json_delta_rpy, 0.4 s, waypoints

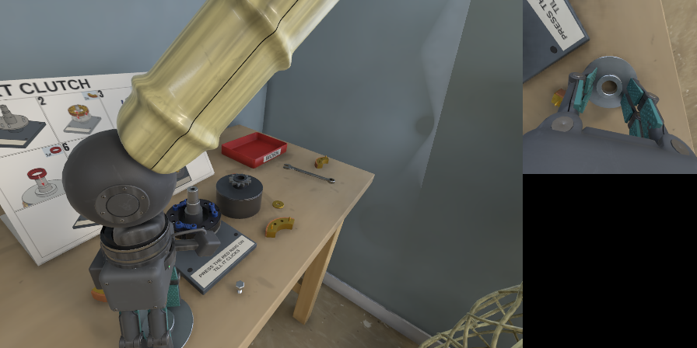R 878 -129 21, 0 -1 -100, 5 100 -1, 53. Camera 804 76 375, -20 -84 -50, -98 18 10

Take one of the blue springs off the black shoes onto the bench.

{"arm": {"position": {"x": -0.1, "y": -0.6, "z": 3.8}, "rotation": {"roll": 0.1, "pitch": -0.2, "yaw": 0.2}}}
